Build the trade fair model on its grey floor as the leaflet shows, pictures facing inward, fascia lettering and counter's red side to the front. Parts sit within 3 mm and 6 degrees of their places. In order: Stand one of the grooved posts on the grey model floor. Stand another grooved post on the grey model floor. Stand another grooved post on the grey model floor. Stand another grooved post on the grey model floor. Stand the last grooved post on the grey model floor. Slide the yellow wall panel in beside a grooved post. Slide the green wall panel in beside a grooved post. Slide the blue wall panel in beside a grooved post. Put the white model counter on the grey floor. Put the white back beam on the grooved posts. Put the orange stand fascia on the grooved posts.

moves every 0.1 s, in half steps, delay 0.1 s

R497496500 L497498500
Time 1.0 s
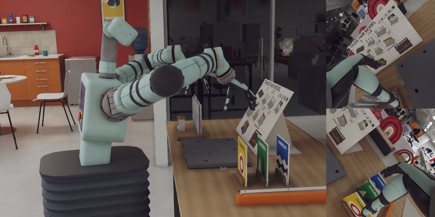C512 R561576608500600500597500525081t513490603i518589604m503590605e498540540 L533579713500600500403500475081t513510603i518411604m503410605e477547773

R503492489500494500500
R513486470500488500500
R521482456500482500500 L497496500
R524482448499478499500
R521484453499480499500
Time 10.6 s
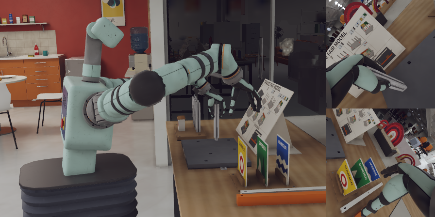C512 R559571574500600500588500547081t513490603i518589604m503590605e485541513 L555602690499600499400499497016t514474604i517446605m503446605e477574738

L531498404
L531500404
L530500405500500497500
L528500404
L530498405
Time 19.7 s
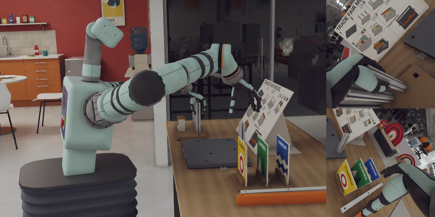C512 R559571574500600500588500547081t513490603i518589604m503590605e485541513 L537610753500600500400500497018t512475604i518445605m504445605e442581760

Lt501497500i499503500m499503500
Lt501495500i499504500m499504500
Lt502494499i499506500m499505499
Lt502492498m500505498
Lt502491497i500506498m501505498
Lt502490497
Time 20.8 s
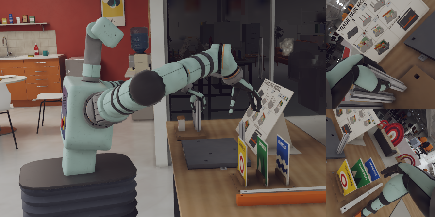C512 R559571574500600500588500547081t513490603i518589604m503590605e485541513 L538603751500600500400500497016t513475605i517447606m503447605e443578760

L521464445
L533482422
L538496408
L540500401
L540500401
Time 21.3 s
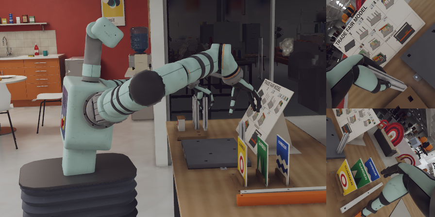C512 R559571574500600500588500547081t513490603i518589604m503590605e485541513 L547601731500600500400500497016t513475605i517447606m503447605e456577754

L538500402
L538502402
L538502402
L538500402
L540500404
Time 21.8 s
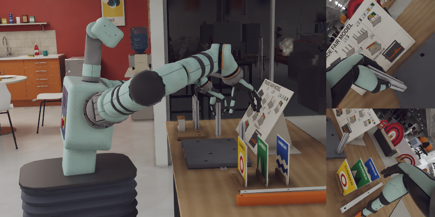C512 R559571574500600500588500547081t513490603i518589604m503590605e485541513 L559602703500600500400500497015t513475605i517447606m503447605e474578740

L538500405
L535500411
L531500421
L523498438
L516498459
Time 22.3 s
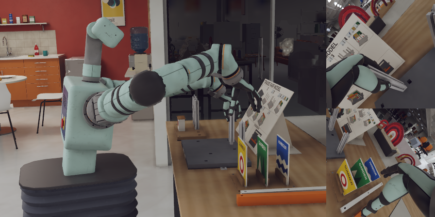C512 R559571573500600500588500547081t513490603i518589604m503590605e485541513 L568603680499600500400499497015t513475605i517447606m503447605e486576723

L506498480
hold
hold
hold
hold
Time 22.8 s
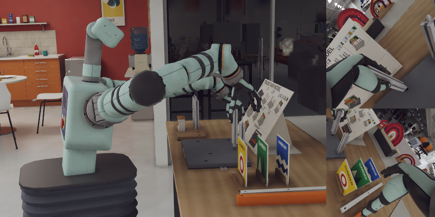C512 R559571574500600500588500547081t513490603i518589604m503590605e485541513 L570603677500600500400500497015t513475605i517447606m503447605e488576720

hold
L497496503
hold
L496496504500498500500
hold
hold
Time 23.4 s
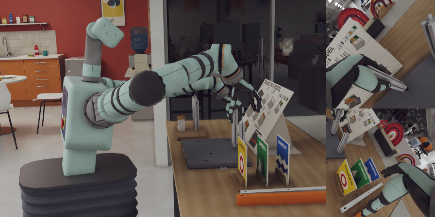C512 R559571574500600500588500547081t513490603i518589604m503590605e485541513 L570604677500600500400500496015t513475605i517447606m503447605e487576721

hold
L497498500500506500500
L499500501499510499500
L497502503499510499500
L497502503500510500500
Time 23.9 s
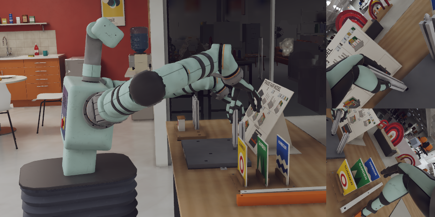C512 R559571574500600500588500547081t513490603i518589604m503590605e485541513 L570604677500600499400500502015t513475605i517447606m503447605e487577721

L497502503
L496502501
L497504500
L497506500
L496510501
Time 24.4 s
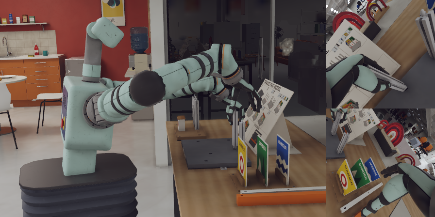C512 R559571574500600500588500547081t513490603i518589604m503590605e485541513 L570607677500600499400500505015t513475605i517447606m503447605e487578721

L496512501
L496510501
L496506501
L497502500499502499500
hold
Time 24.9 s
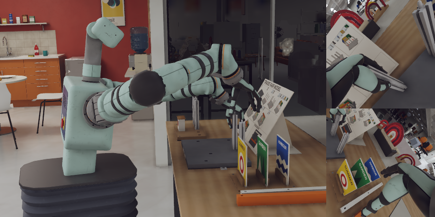C512 R559571574500600500588500547081t513490603i518589604m503590605e485541513 L570610677500600499400501506015t513475605i517447606m503448605e486580722

L497496503500500500500
hold
Lt499507500i500493500m500493500
Lt497520499i500488500m500488500
Li499489500m501490499
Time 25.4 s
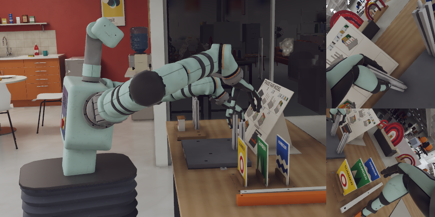C512 R559571574500600500588500547081t513490603i518589604m503590605e485541513 L570610678500600499400500505027t513481605i517441606m503442605e486580722

L497498500i500487499m500488499
Lt499504500i500494500m500493500
Lt500498500i501498500m500496501
Lt500496500
Lt500496500m500501500
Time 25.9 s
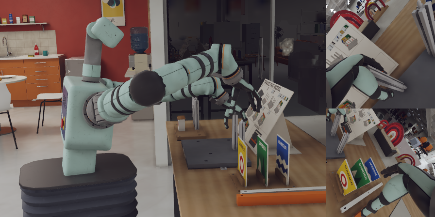C512 R559571574500600500588500547081t513490603i518589604m503590605e485541513 L570610677500600499400500505048t511492604i518432605m504431605e486580721

hold
hold
L496466501
L497434503
L496414504
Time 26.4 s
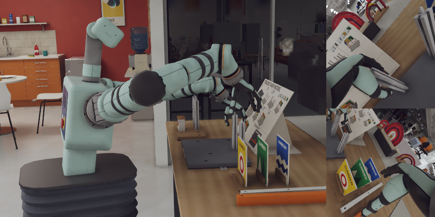C512 R559571574500600500588500547081t513490603i518589604m503590605e485541513 L570603678500600499400500505045t511489604i518432605m504432605e487577721

L493406510
L484418535
L473440564500498500500
L466468585
L462490595500498500500
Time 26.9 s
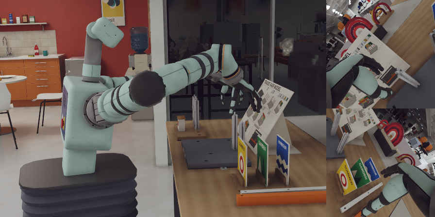C512 R559571573500600500588500547081t513490603i518589604m503590605e485541513 L565585690501600499400501504045t511489604i518432605m504432605e483568730

L462496598500496500500
L462498598
L462500595500498503500
L462498595501498501500
L462498595501496501500
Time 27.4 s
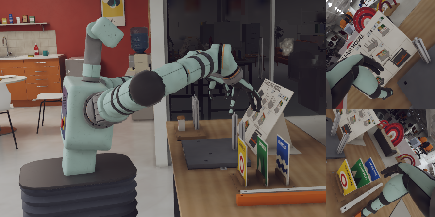C512 R559571574500600500588500547081t513490603i518589604m503590605e485541513 L554585719501600500400501502045t511489604i518432605m504432605e469570746

L462498595
L463498596500498500500
L463498596500496500500
L462496595
L462498595501498501500
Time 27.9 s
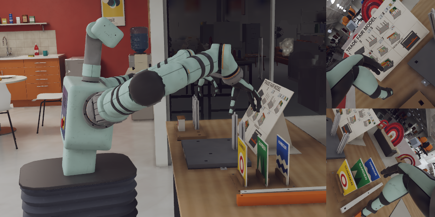C512 R559571574500600500588500547081t513490603i518589604m503590605e485541513 L545585743501600499400501499045t511489604i518432605m504432605e455570756

L463500593501496501500
L465502589
L469520573
L477540554500498500500
L487556530
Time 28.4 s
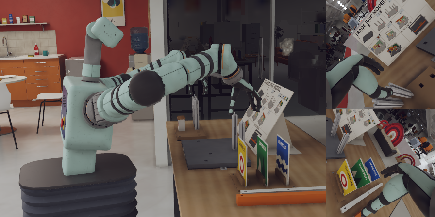C512 R559571574500600500588500547081t513490603i518589604m503590605e485541513 L537592766500600499400500497045t511489604i518432605m504432605e445572760

L496566510e490544499
L497564500e494540497
L497554500
L499544499
L497532497
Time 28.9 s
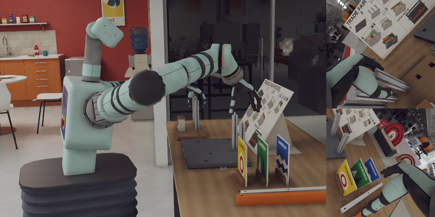C512 R559571574500600500588500547081t513490603i518589604m503590605e485541513 L537607767500600499400500497045t511489604i518432605m504432605e443581760

L497516500
hold
hold
L497496497
hold
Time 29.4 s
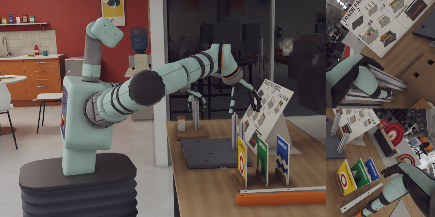C512 R559571574500600500588500547081t513490603i518589604m503590605e485541513 L537610767500600500400500497045t511489604i518432605m504432605e442582760

Lt501493500i500506500m500507500
Lt502484500i500513500m500512500
Li500513500m500512500
Li500509500m500508500
Lm500504500
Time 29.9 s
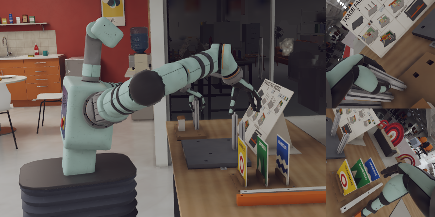C512 R559571574500600500588500547081t513490603i518589604m503590605e485541513 L537610767500600500400500497018t513475604i518445606m504444605e442582760

Li500503499m500503500
Lt501496500i499504499m499504500
Lt501495500i499505499m499505499
Lt501493499i499505498m499505498
Lt501492498i500505498
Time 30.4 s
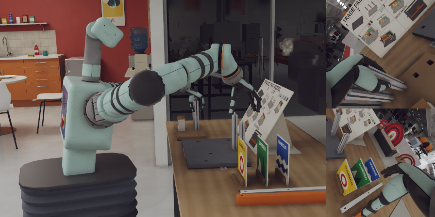C512 R559571574500600500588500547081t513490603i518589604m503590605e485541513 L537609767500600500400500497016t513476605i517447605m503447606e442582760

Lt501490497m501504497
hold
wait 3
L499496499
hold
hold
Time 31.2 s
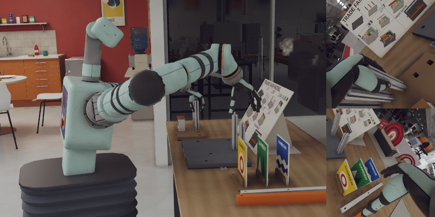C512 R559571574500600500588500547081t513490603i518589604m503590605e485541513 L537610767500600500400500497016t513475605i518447605m503447605e442582760

L499472499
L500450494
L509450477
L521462456
L535480436
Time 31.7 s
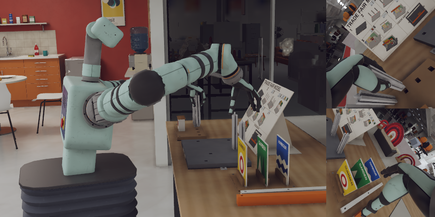C512 R559571574500600500588500547081t513490603i518589604m503590605e485541513 L540600760500600500400500497016t513475605i518447605m503447604e446578759

L545496421
L548500415
L547500414
L547502414
L547502414
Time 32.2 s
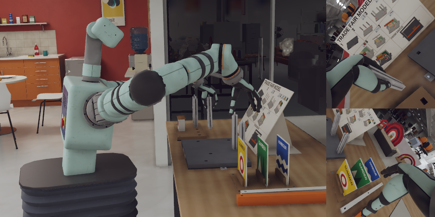C512 R559571574500600500588500547081t513490603i518589604m503590605e485541513 L554602736500600500400500497016t513475605i518447605m503447604e460579752

L545502415
L545502415
L541500422
L537500432
L528500449
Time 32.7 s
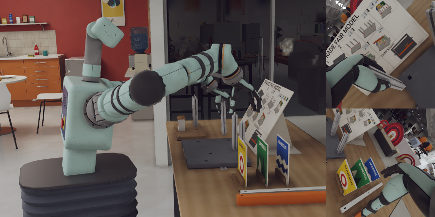C512 R559571574500600500588500547081t513490603i518589604m503590605e485541513 L567603715500600500400500497016t513475605i518447605m503447604e475579739

L517498466
L506496483
hold
hold
hold
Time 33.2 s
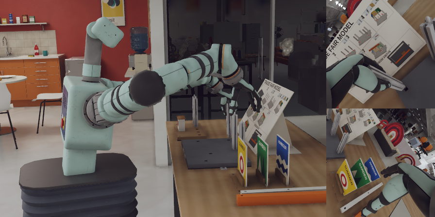C512 R559571574500600500588500547081t513490603i518589604m503590605e485541513 L569603712500600500400500497016t513475605i518447605m503447604e478579736

hold
hold
L497496503
hold
L496498501
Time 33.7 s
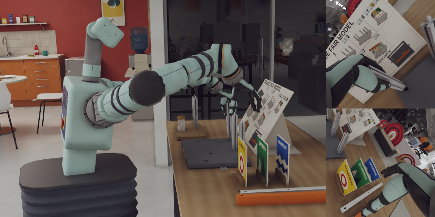C512 R559571574500600500588500547081t513490603i518589604m503590605e485541513 L569603712500600500400500497016t513475605i518447605m503447604e478579736

hold
hold
L497500503496506504500
L499506504494510508500
L500506503496506507500
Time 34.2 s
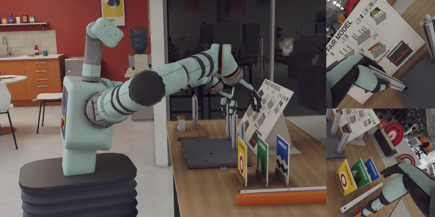C512 R559571574500600500588500547081t513490603i518589604m503590605e485541513 L569605712497600497400497501016t513475605i518447605m503447604e478579735

L499502501
L496504501
L496508501
L496510501
L497510500
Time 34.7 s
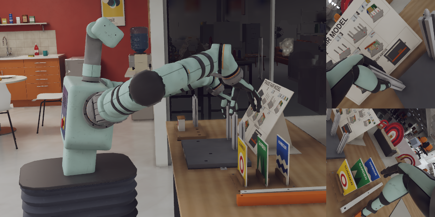C512 R559571574500600500588500547081t513490603i518589604m503590605e485541513 L569607713495600497400495501016t513475605i518447605m503447604e478580735

L497510500
L497508500
hold
L496498501
hold
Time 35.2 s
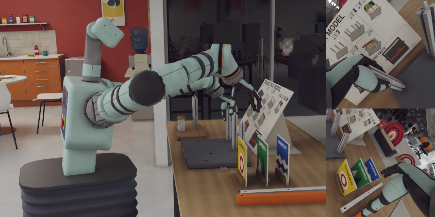C512 R559571574500600500588500547081t513490603i518589604m503590605e485541513 L569610712495600497400496501015t513475605i518447605m503447604e478581735

hold
Lt498507500i500493500m500494500
Lt497520499i499489500m500489499
Lt497520499i499490499m501491498
Li500487499m500488499
Lt499503499i501493500m500492501
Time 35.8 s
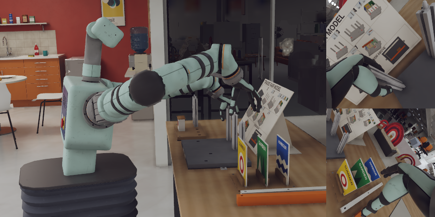C512 R559571574500600500588500547081t513490603i518589604m503590605e485541513 L569610713495600497400495501042t511491604i517437604m504438603e478582735

Lt500497500i501497501m500495502
Lt500495500m500500502
Lm500501501
hold
hold
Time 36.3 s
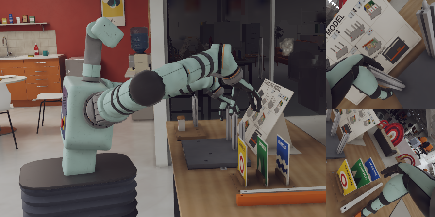C512 R559571574500600500588500547081t513490603i518589604m503590605e485541513 L569610713495600497400495501045t510489604i518432605m504432605e478582735

L497468500
L497434500
L494412503
L491404511
L480418537
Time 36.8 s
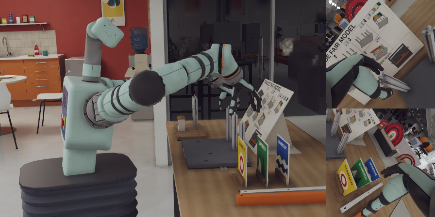C512 R559571574500600500588500547081t513490603i518589604m503590605e485541513 L568593714496600497400496501045t510489604i518432605m504432605e479572735

L466442565501498499500
L457468585
L453490592501498499500
L452498593
L452498593501498499500
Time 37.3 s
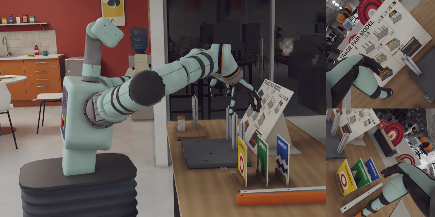C512 R559571574500600500588500547081t513490603i518589604m503590605e485541513 L557585736497600498400497500045t510489604i518432605m504432605e469570747

L453496592
L453498592501498499500
L452498593501498499500
L452498593501498499500
L453498592501498499500
